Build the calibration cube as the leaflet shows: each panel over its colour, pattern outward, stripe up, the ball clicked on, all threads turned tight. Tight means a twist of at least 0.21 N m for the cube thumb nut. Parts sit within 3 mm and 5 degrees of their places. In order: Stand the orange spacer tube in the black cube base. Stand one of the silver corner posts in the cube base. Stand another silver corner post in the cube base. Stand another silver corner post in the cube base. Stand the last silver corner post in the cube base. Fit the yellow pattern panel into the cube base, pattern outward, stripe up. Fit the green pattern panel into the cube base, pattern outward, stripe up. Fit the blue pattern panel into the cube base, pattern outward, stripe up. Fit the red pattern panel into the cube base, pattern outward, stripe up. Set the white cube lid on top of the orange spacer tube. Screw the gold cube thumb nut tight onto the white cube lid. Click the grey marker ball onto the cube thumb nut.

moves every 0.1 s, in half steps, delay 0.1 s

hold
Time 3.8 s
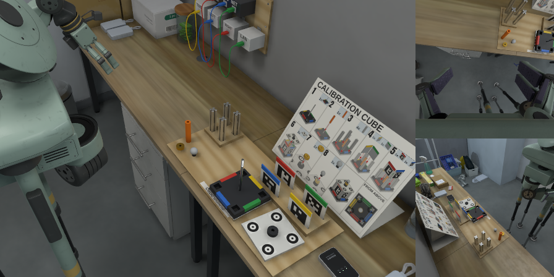C543 R424662512540591514559487421120e345676487

Re505506509
Re514516522
hold
Re507504509
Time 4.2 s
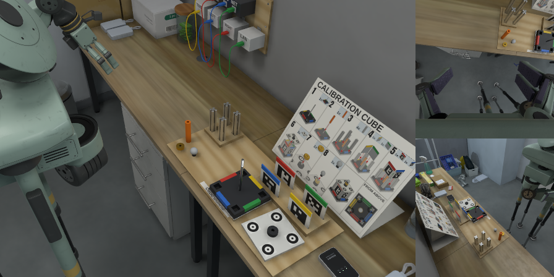C543 R424662511540591514559487421120e346678489

hold
hold
hold
B498496500
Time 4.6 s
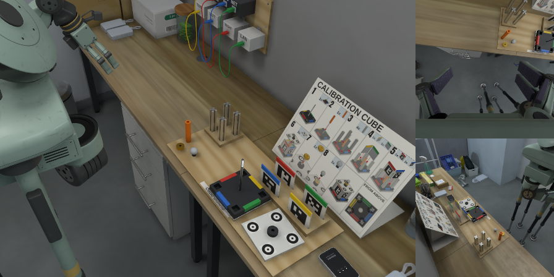C543 R424662512540591514559487421120e347678490

B494490500
B488482500
B483475500
B480469500
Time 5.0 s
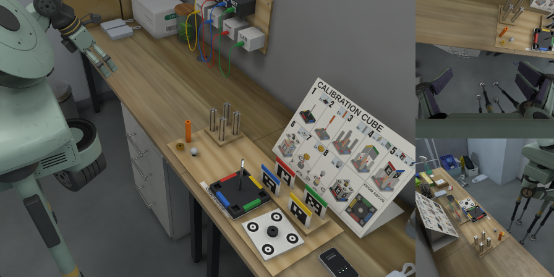C543 R424662505539591514559486421120e347678485

B478464501
B476462501
B476462500
B476463500
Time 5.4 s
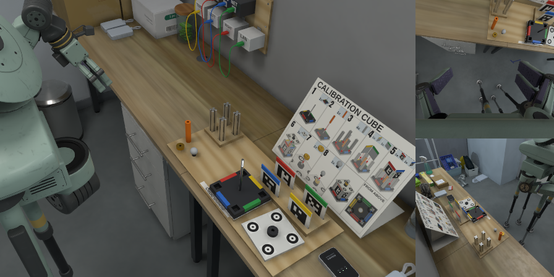C543 R423662487539591515560487421120e346678468

B478465500
B480469500
B484475500
B489482501
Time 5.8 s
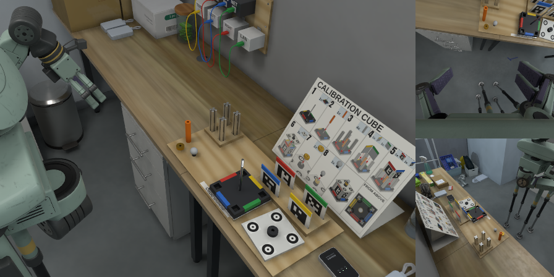C543 R422662469539591515560487421120e345678449

B493489501
hold
hold
hold
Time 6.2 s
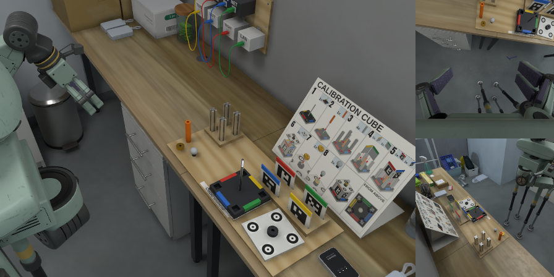C543 R422662465539591515560487421120e344678443

hold
hold
hold
R512506503502502498500e493498491
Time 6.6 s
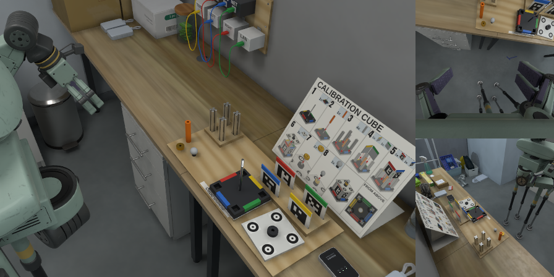C543 R422662465539591515560487421120e344678443

R526516505505504495500e488500484
R547528512509508489500e488510486
R567540516512512485500e494522497
R582550520516514482500e508540515
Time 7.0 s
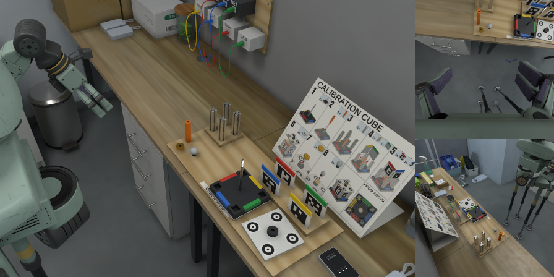C543 R429666467545588517556488418120e343679441

R596558524519516478500e518564530
R602560525521516476500
R600558524523516479500
R588552521521514480500
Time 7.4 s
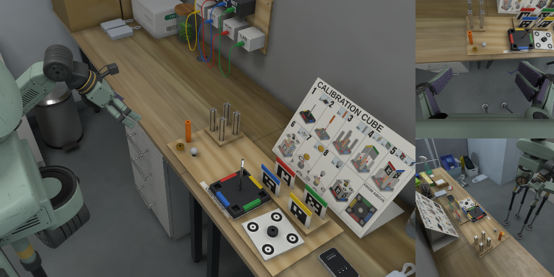C543 R450679472559578523544493411120e346690446

R576546517518512482500
R555532513514508488500
R535518506509504491500
R516508504505502495500
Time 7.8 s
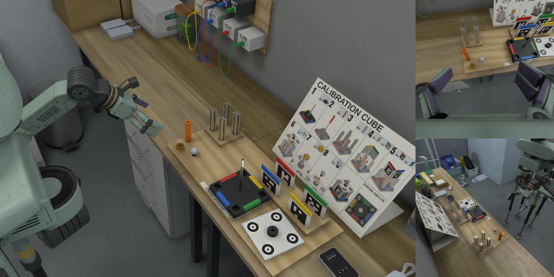C543 R464688476568568526537499407120e352702452

hold
hold
hold
R505510509500496500460
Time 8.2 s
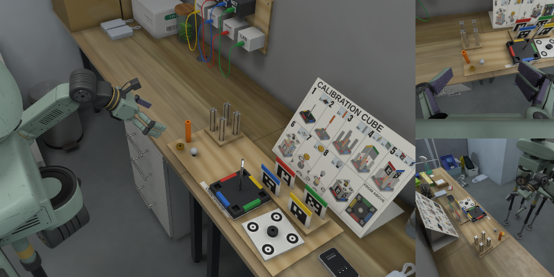C543 R465688476569567527536500407120e353704452

R514522520500490502460
R524540535498480502460
R532554548500472502460
R541570563500464502460
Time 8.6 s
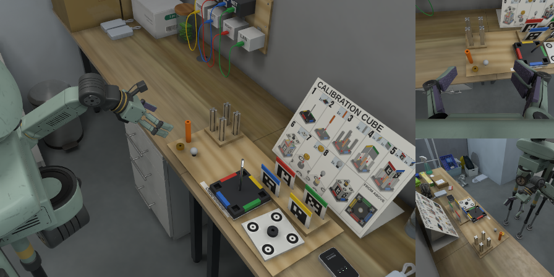C543 R469695482565568533546499411103e355705453

R546578572500460500460
R540574565502462498460
R535564557504468499500
R525544539504478499500
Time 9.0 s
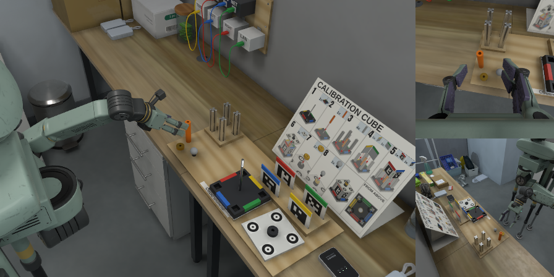C543 R478711497554568550568500427067e362707459

R515526524502484498500
R507512511
R501504504
hold
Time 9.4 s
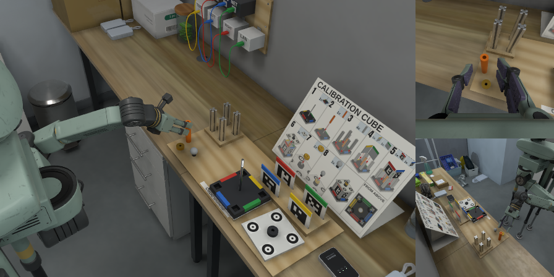C543 R481716501549567556575500434050e367709462

hold
R503506504
R509512509
R518522518
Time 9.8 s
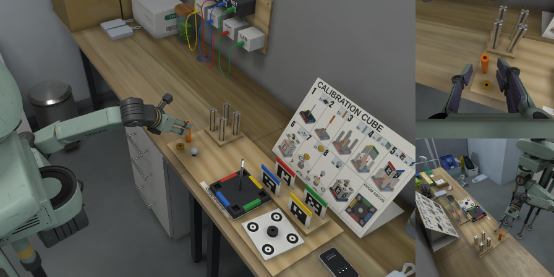C543 R481717502549567556575500433050e367709462

R523528525
R523530525
R520526521500500498460
R512516514500500498460
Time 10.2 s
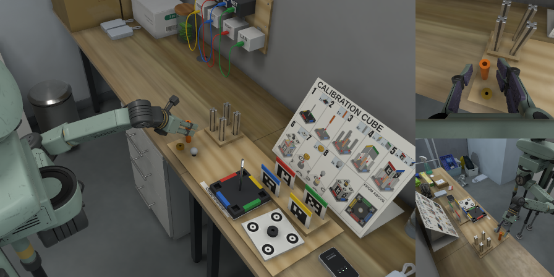C543 R486723507549567556575500434050e371712464

R507508507500500500461
R503504504
hold
R500500500
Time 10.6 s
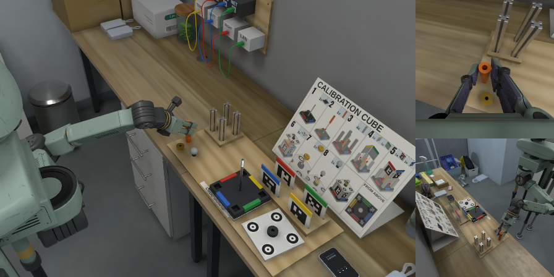C543 R488725509550567556575500434021e372713464

hold
hold
R500494500
R500488500
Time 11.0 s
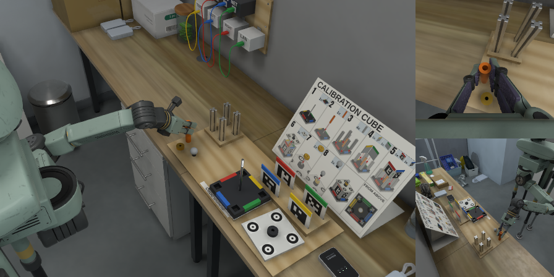C543 R488724509550567556575500434018e372713464

R502478496
R505464489500502500500
R515448476500504500500
R525436461500506500500
